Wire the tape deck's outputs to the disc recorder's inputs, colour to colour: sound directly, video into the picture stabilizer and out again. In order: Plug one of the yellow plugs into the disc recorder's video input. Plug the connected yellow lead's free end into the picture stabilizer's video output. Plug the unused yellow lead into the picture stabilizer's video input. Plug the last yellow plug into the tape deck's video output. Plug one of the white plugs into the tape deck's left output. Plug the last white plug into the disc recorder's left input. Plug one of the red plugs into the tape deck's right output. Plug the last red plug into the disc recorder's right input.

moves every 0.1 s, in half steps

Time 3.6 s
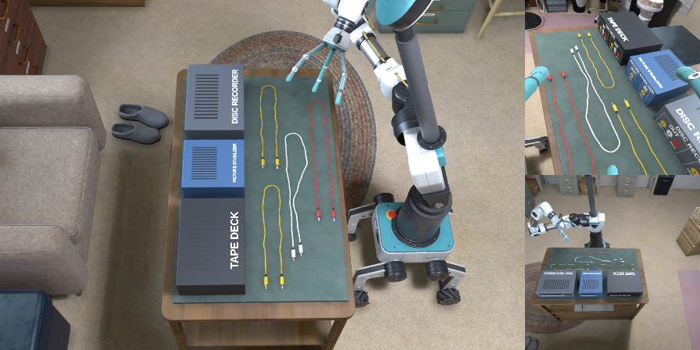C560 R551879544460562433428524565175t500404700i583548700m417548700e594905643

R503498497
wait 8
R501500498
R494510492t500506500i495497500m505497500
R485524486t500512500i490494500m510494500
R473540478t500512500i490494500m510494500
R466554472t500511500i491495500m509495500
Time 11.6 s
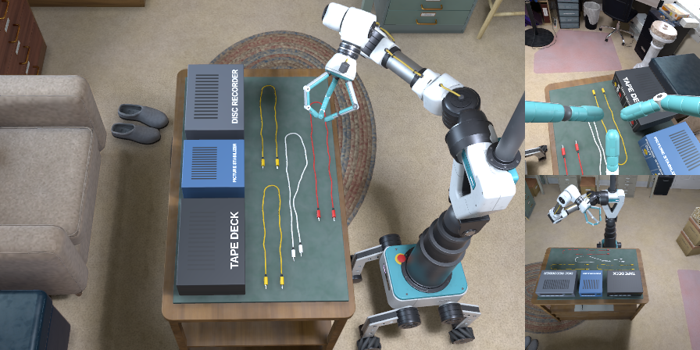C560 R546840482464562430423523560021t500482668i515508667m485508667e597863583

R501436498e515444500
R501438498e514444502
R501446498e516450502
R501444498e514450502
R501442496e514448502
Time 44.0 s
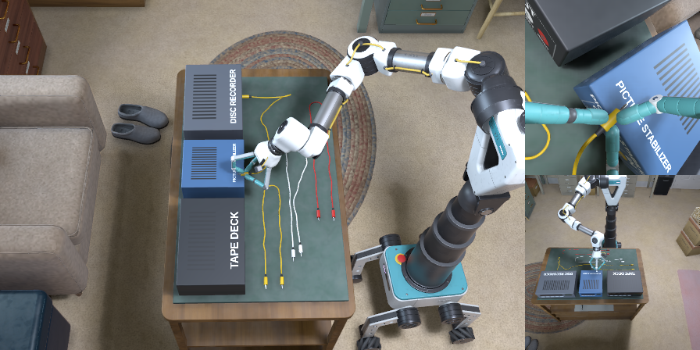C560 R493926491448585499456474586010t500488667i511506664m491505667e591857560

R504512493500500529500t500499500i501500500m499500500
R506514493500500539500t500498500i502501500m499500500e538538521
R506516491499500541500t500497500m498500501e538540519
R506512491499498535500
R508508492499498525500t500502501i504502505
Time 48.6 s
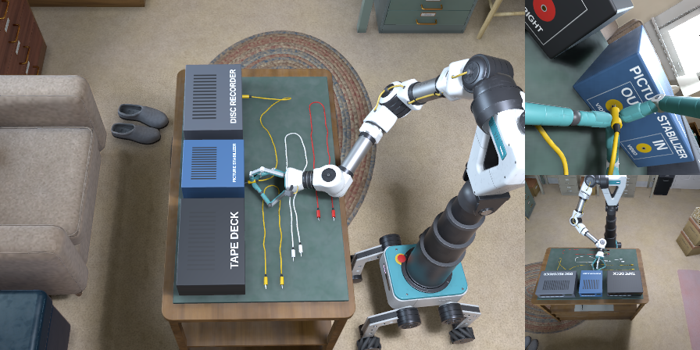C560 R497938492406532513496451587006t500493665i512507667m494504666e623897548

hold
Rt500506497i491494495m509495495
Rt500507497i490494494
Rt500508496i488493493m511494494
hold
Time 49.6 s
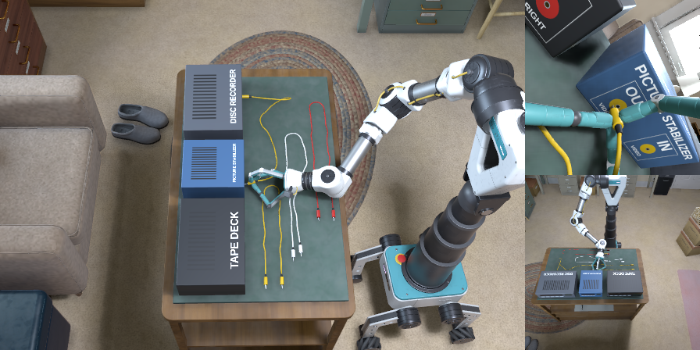C560 R496940492406532513495451587005t500494664i512507667m494504666e623898547

R488508499
R484504498
R482500499
R481496501
R483496502
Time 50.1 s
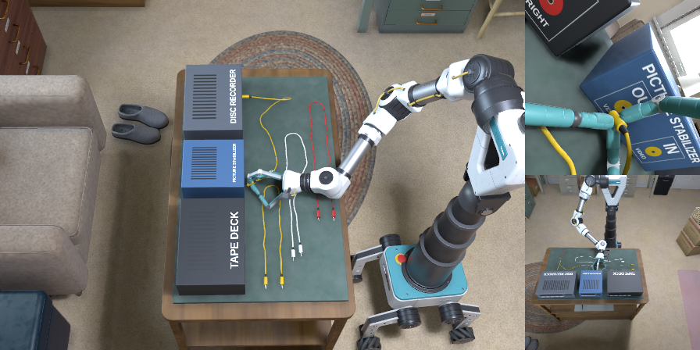C560 R495941492406532513495451587006t500495663i512508667m493505667e622898546

hold
hold
hold
hold
hold
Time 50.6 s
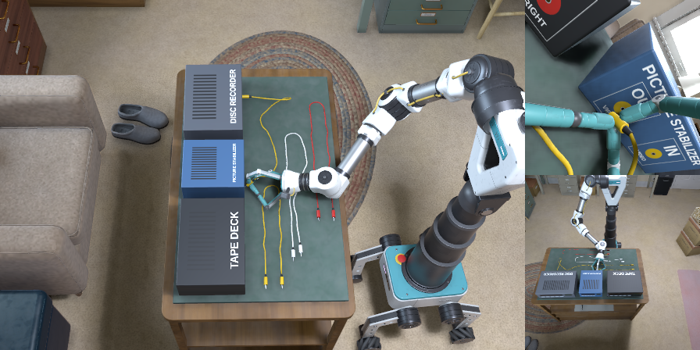C560 R494941492406532513495451587006t500495663i512508667m493506667e622898546

hold
hold
hold
hold
hold
R496494499
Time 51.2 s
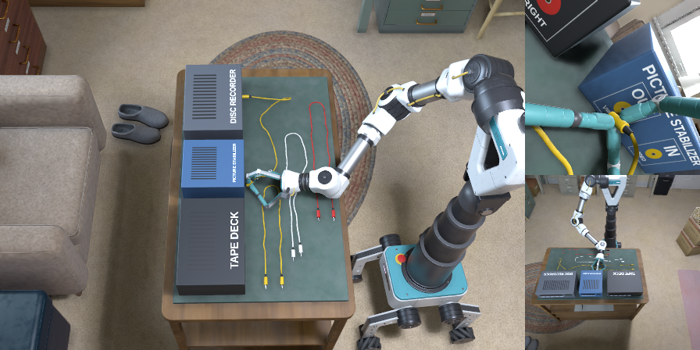C560 R494941492406532513495451587006t500495663i512508667m493506667e622898546

R498494499e505504495
Re511508491
R494496500
R482496499
R471496500
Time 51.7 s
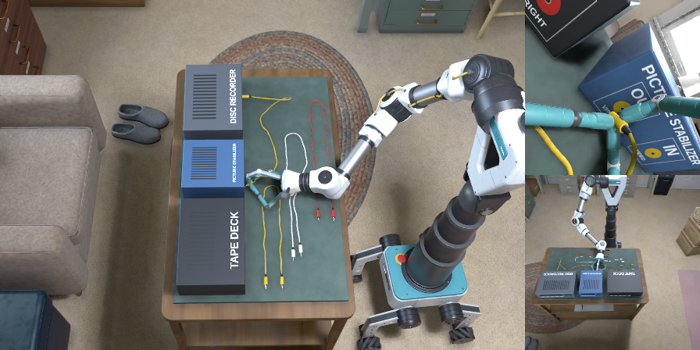C560 R495941492406532513495451587006t500495663i512508667m493505667e623899545

R469496500
hold
R494498500t500502501m514492490
R502498501t500501503i488493492m515494490
R506498502
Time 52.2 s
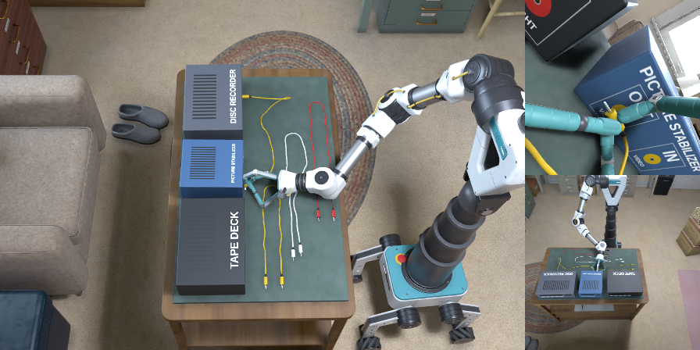C560 R491941492406531513496451587003t500504658i511506666m493496667e622899543

Rt500500503i487493493m514499492
Rt500497505i490495496m511502495
hold
Rt500497504m512502495
Rt500498503i489495494
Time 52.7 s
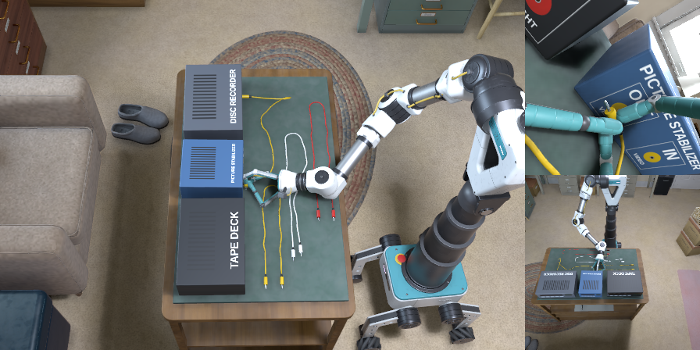C560 R492941492406532513495451587003t500505660i511505668m494495668e622899544

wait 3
R502498499
hold
hold
R519498499
R535498499
R549496501499500498500
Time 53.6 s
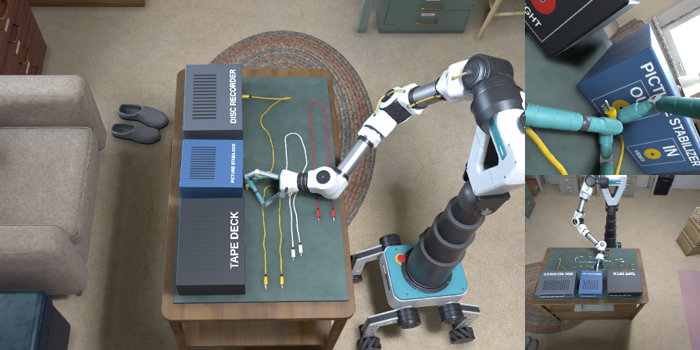C560 R494941492406532513495451587004t500505661i511505668m494495668e624899545

R553494504500498494500
R544492508500496485500
R534492513500492477500
R524488517501490467500
R522488518500486461500e484460558
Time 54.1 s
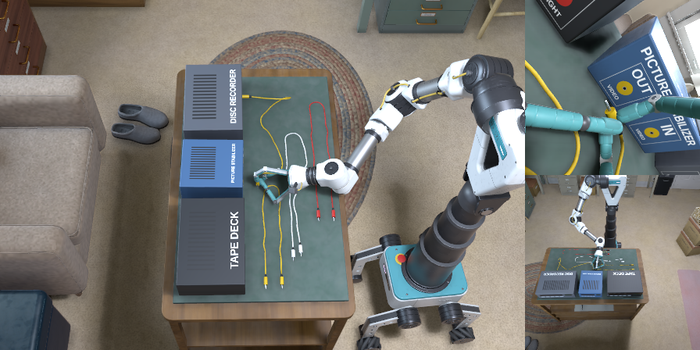C560 R502941494410543510487452587004t500505661i511505668m494495668e628898552

R519486520501484457500e473450561
R519488522500484454500t500499503i489494494m513501494e465444559
R519488522500484454500t500499502i488494494m513501493e462442554
R519490520500484454500t500499502e460440547
R519490520501484452500m513501493
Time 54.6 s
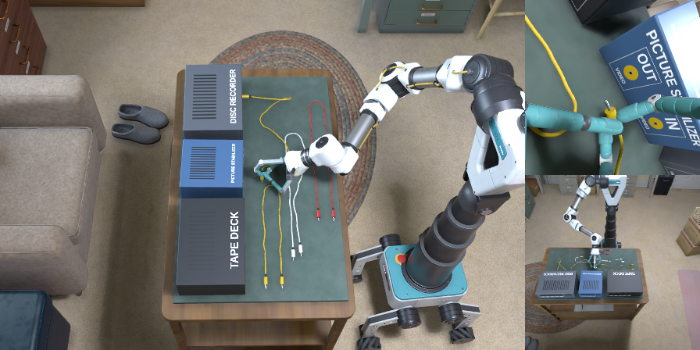C560 R507941498427568501464460584004t500505661i510505668m494495668e622887563

R518490519501484452500t500500502i487493493m514501493
R517490521500484454500t500501501i486492492m516500492
R518492519499486456500t500502500i484492491m517499491
R514498516500488463500t500502500
R512508509500490471500m514503494
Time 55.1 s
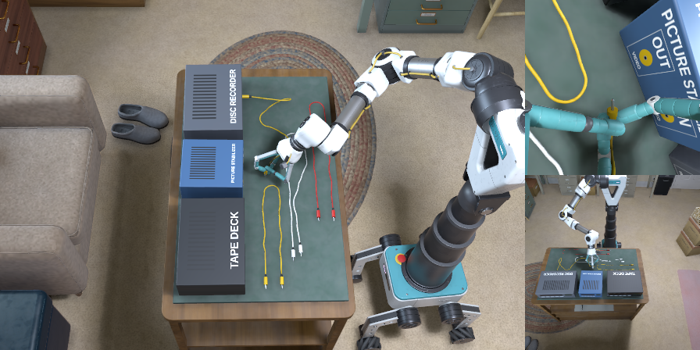C560 R511941502451587494445474579006t500508661i508506669m500489663e614877568

R509518506501494482500t500501501i485490490m512504496
R505520504t500501501i485489490
Rm511504497
R502506499t500500501i485489489
hold
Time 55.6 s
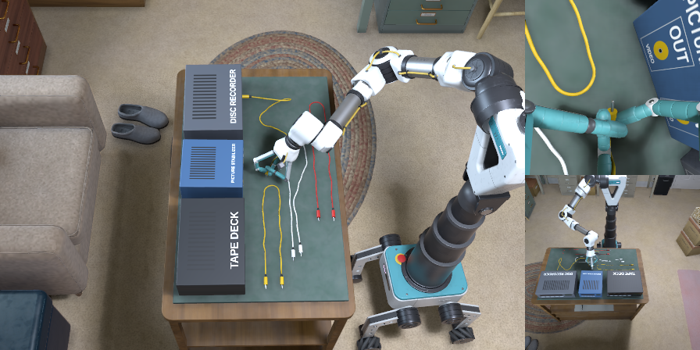C560 R513945503458591493441478578009t500511660i506506670m504487662e612876567

hold
hold
Rt500500502
hold
hold
